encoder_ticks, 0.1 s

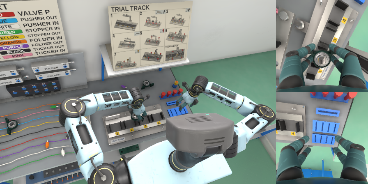R joints 46 81 -56 125 -101 86 -55, 374 -320 148, -1 0 -100, 13 -99 0, 63, tips 18 -40 131, 19 40 131, -19 40 131, -19 -40 131. L joints 89 19 -106 102 -92 62 -74, 398 -36 115, -1 -21 -98, -92 -38 9, 33, tips 19 25 131, 19 -24 131, -19 -30 132, -19 30 132. Torso joints 793. Base. Camera -3 254 1107, 46 -29 -84, -30 -94 15
2570,2966,1415,3468,903,3029,1423,63,18,-40,131,19,40,131,-19,40,131,-19,-40,131,3058,2260,840,3204,996,2755,1205,33,19,25,131,19,-24,131,-19,-30,132,-19,30,132,793,0,0,2048

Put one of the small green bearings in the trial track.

2570,2965,1415,3466,903,3028,1422,63,18,-40,131,19,40,131,-19,40,131,-19,-40,131,3029,2154,842,3138,966,2713,1027,33,19,25,131,19,-24,131,-19,13,113,-19,-13,113,793,0,0,2048
